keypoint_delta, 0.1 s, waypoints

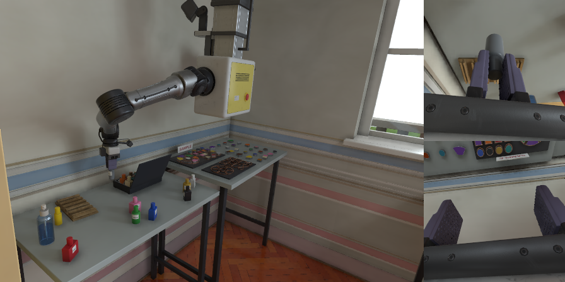R -10 56 1771, 0 100 0, -52 0 -86, 94. L -444 476 1184, 0 100 0, 62 0 -78, 17. Base. Camera 1476, 2 26 97, 100 -7 0

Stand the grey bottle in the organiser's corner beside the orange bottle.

R500500500 L495518599492499516507499483 B500500500
